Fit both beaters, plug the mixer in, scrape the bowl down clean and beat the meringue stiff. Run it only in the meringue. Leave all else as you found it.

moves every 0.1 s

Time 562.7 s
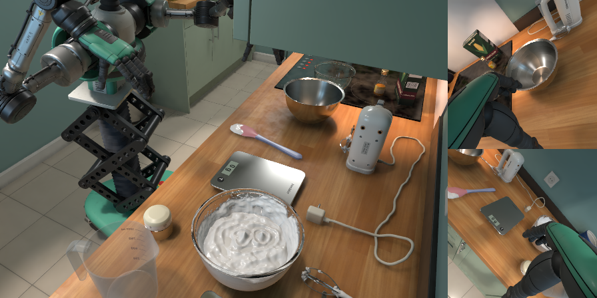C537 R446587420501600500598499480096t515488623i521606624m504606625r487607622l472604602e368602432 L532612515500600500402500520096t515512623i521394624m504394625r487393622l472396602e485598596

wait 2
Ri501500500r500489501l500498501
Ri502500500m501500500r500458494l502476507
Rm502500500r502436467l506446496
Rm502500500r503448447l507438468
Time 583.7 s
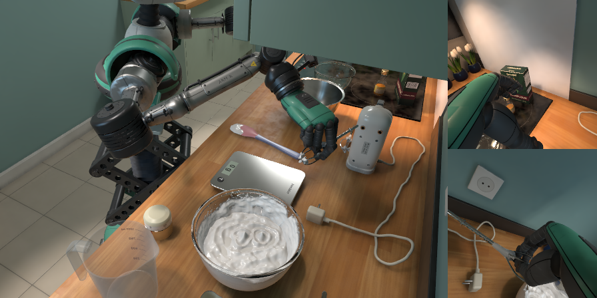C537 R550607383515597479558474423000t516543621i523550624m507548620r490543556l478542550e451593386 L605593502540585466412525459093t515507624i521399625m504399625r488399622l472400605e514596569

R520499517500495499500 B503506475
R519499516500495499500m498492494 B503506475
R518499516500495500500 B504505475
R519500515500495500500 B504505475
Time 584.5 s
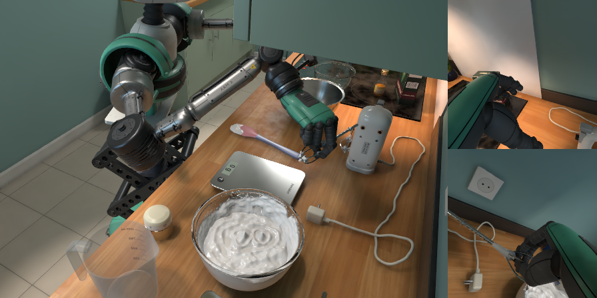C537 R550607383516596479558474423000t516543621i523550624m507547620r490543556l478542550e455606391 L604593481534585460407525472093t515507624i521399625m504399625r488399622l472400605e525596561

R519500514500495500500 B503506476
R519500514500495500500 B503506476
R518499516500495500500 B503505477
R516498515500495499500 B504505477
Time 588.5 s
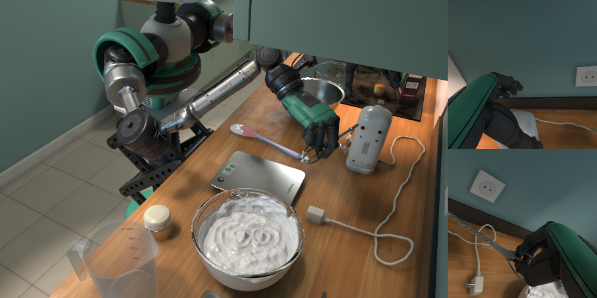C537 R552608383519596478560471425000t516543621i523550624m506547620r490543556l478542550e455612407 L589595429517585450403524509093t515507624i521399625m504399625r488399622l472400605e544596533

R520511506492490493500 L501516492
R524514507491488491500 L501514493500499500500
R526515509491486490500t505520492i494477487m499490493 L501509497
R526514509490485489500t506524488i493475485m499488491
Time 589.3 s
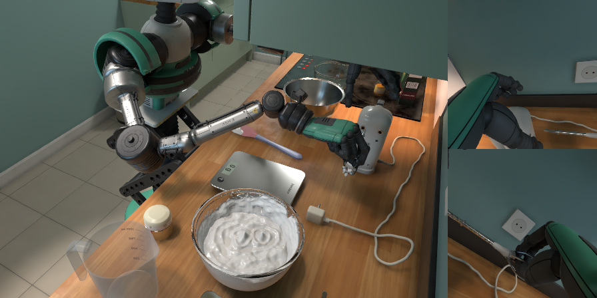C537 R574620389553579468569438462000t516544620i523551624m505547619r490543556l478542550e451623408 L589600427518585450403524507093t515507624i521399625m504399625r488399622l472400605e544599531

R509505503496495496500t507527486i492472483m499487491
Rt506520491i493475485m500490493r500501499
Rt505517493i493476486m499491494 L499499500
hold
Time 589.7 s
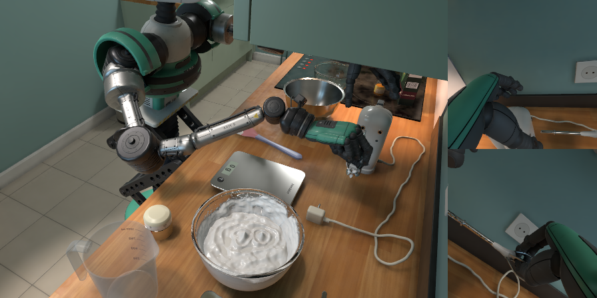C537 R576620389555577467569436466000t516544621i524550624m505547619r490544555l478542550e451624409 L589600427518585450403524507093t515507624i521399625m504399625r488399622l472400605e543599531

Ri493477487
hold
R502500499
R506501498
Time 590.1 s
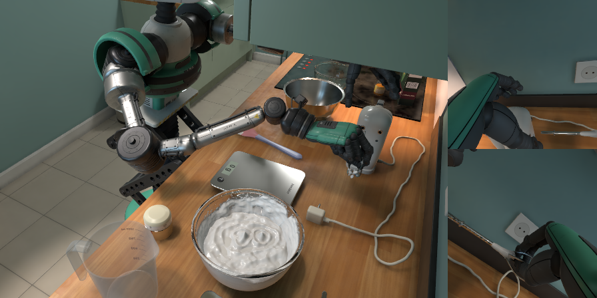C537 R576620389555577467569436466000t516544621i524550624m506547619r490544555l478542550e452624409 L589600427518585450403524507093t515507624i521399625m504399625r488399622l472400605e543599531

R511501497500501499500
R515502495
R515502497500501500500
R512501501500501500500
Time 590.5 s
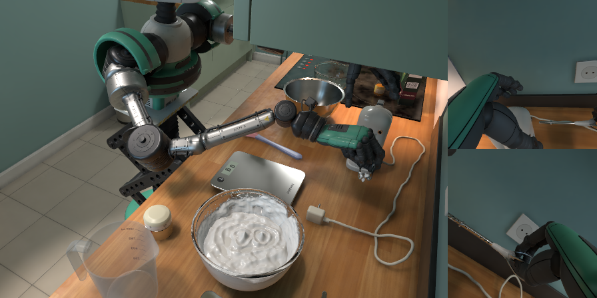C537 R582622387555577466568436465000t517544621i524550624m506547619r490544555l478542550e457625411 L589600427518585450403524507093t515507624i521399625m504399625r488399622l472400605e543599531

R508501504500501500500
R505500505
R502499504
hold
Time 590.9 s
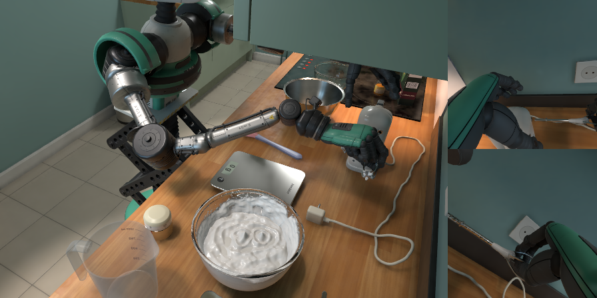C537 R584622389555577466568436464000t516543621i524550624m506547619r490544555l478542550e460625413 L589600427518585450403524507093t515507624i521399625m504399625r488399622l472400605e543599531

hold
hold
R501500501 L506490509495504504500t500493500i500506500m500506500r500506500l500501501
R502500502 L513481518490508508500t500488500i500512500m500511500r500511500l500506503
R503499505 L521482527486513511500t500487500i500512500m500512500r500512500l501507503
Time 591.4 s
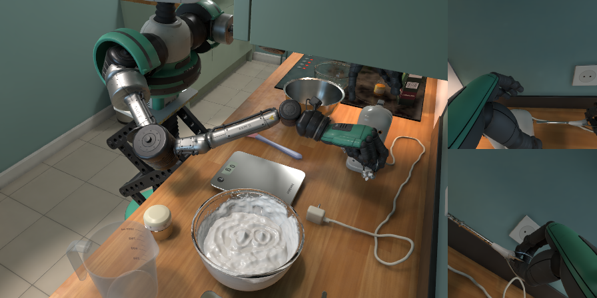C537 R585622389555577466568436464000t517543621i524550624m506547619r490544555l478542550e460625413 L591596430510582444403519511081t516501624i521406626m504405625r488404622l472401605e546600536

R503499506e502498500 L524491531484516512500t499488500i500511500m500512500r500512500l501510504
R502499506501500500500e502498500 L526511533483516513500t499487500i500512500m500512500r500512500l500510502
R502499504e502499501 L525529531483516514500t500494500i500510500m500511500r500510500l500508501
R502500504 L522542527484514512500t500496500i500505500m500505500r500505500l500505500
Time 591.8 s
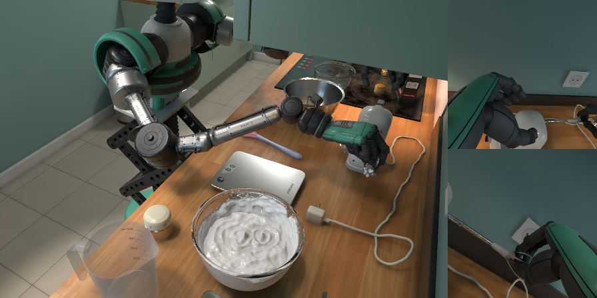C537 R586622391555577467568436464000t516543621i524550624m506547619r490544555l478542550e461624413 L601599442479565427405505532051t515487624i521420625m504420625r488419622l473414609e551612551

R502500505 L518547522487511510500t500495500i500505500m500505500r500505500l500506500
R501500504 L511540513491508507500t500491500i500505500m500505500r500505500l500511500
R501499504 L504527503494505504500t500495500i500505500m500505500r500505500l500506500
Rt506522490i492475485m499489493r500500501 L498516495t500496500i500505500m500505500r500505500l500505500
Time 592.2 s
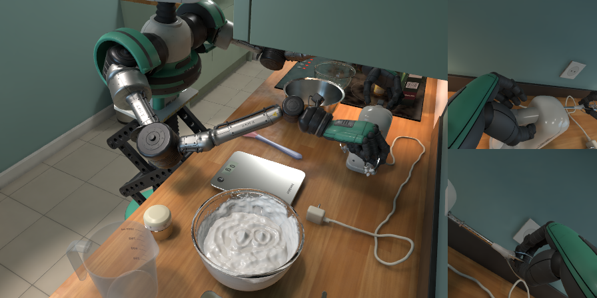C537 R586622392554577467568436463000t516543621i524550624m506547619r490544555l478542550e462625414 L606615448463551422410501543039t515480624i521426625m504426625r488425622l473424609e549624556

Rt507527486i492473483m498487491 L495510492500501501500t500497500i500503500m500501500r500504500l500503500
Rt508530483i491471481m499486490 L495506492t501482496i500510498m500505499
Rt507528485i492472482m499487491 L497504494500500500500t500499500i500501500m500501500
Rt507521491i493475485m499490494r499500499 L498503496t500502500i500499500m500501500
